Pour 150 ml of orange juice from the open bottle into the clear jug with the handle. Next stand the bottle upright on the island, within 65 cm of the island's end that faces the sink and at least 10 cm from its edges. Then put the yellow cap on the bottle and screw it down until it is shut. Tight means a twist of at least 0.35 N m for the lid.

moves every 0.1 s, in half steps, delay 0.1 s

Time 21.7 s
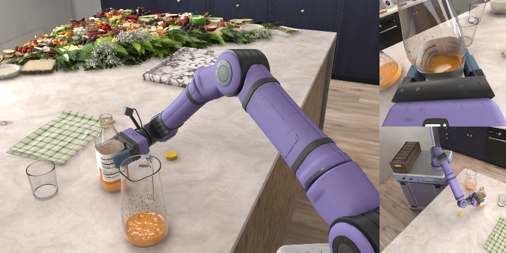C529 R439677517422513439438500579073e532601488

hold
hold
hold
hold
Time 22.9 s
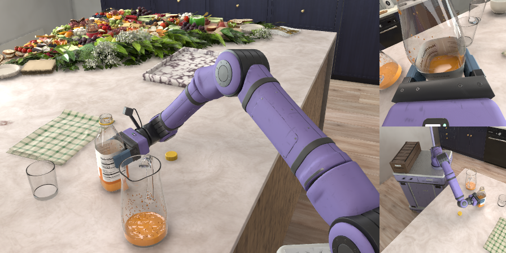C529 R439677517422513439438500579073e531601488

hold
hold
hold
R503496498500500500521
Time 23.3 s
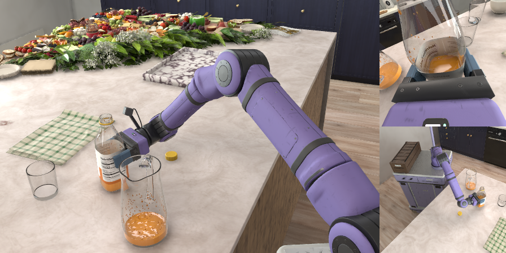C529 R439677517422513439438500579073e531601488

hold
hold
hold
hold
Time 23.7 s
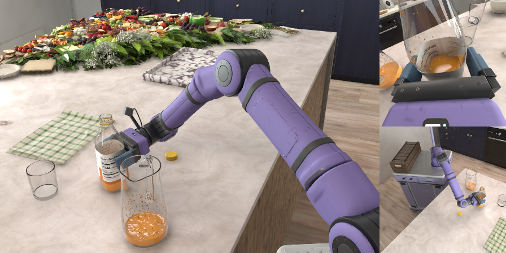C529 R439677517422513439438500579094e532601488

hold
hold
hold
R500498497
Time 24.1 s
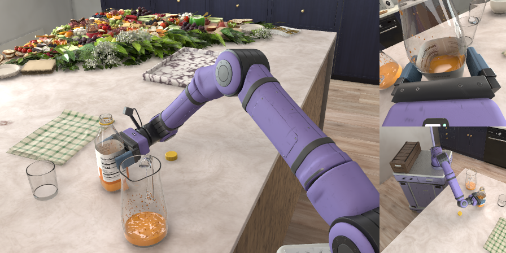C529 R439677517422513439438500579094e532601488

hold
hold
hold
R519486513
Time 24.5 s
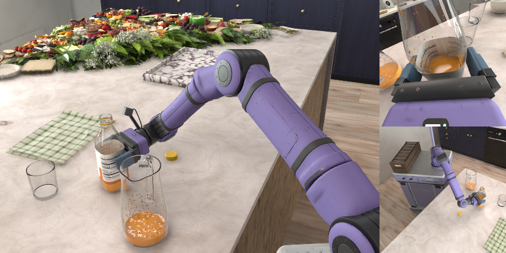C529 R439677517422513439438500579094e531601488

R538476527503500498500
R556474539513496494500
R559482539522488487497
R556500539531484481500
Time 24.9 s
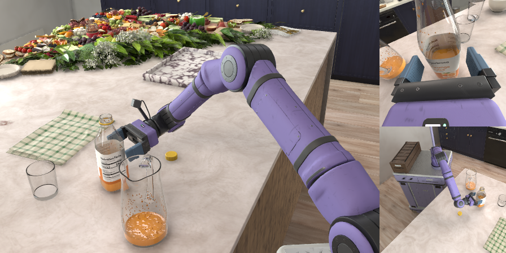C529 R449673524425523438435497576094e535597488

R546514531538480478500
R542520529542480476497
R541520530542480476500
R541518530542480476497
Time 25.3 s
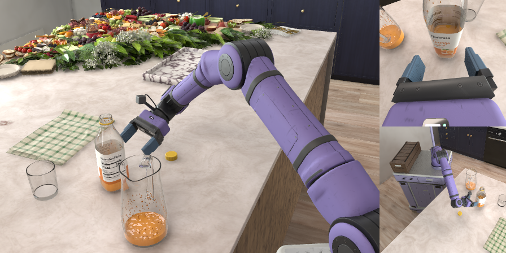C529 R459677532441553439424488564088e532594486

R542518529543480475500
R543518531542480476497
R543518533542480476500
R543518533542480476497
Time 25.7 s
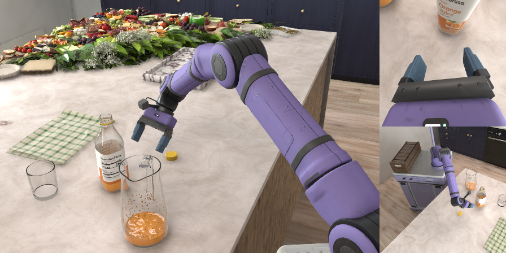C529 R468682539461579452413486547082e528591481

R543516533543480475500
R543516533541480474497
R543516533542480473500
R541516535542480476500
